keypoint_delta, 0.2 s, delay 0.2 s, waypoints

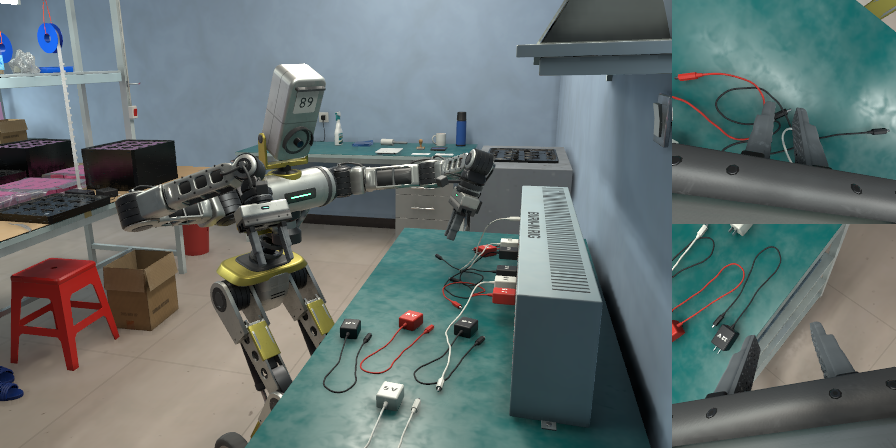R -139 400 1175, 28 84 -46, -85 0 -52, 54. L 300 460 1517, -34 94 -1, -3 0 100, 20. Base. Camera 605, -1 27 96, 100 3 0

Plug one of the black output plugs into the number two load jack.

R500500500 L500550469576506537512506566 B500500500
